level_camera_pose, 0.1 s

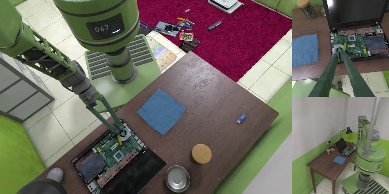R -201 765 224, 34 86 -38, -74 0 -68, 0. Camera 803, -8 89 44, 100 9 0
R450691306534586462426500432000

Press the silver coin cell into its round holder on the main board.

R450696307534587463426500433000
